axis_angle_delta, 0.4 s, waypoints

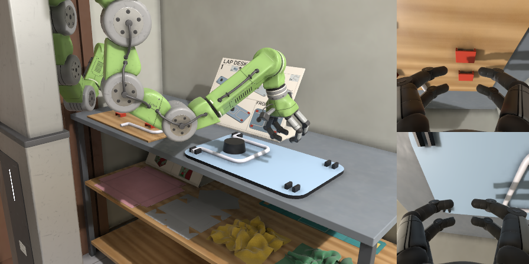R 512 -410 111, 30 -15 -94, 3 99 -15, 29, tips 18 -22 130, 18 22 131, -18 22 131, -18 -22 131. L 487 456 66, 34 0 -94, -1 100 0, 52, tips 18 33 133, 18 -34 133, -18 -34 133, -18 34 133. Base. Camera -473 -1026 518, 66 68 -32, 72 -70 0

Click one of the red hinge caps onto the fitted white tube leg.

right position: 0.0 0.0 0.0; gripper: 2.9; thumb: 0.0 0.0 0.0; index: 0.0 0.0 0.0; middle: 0.0 0.0 0.0; ring: 0.0 0.0 0.0
left position: 0.1 0.4 -4.2; rotation: -0.05 0.31 -0.95 0.5; gripper: 5.2; index: 0.0 0.0 0.0; middle: 0.0 0.0 0.0; ring: 0.0 0.0 0.0
base: 0.0 0.0 0.0
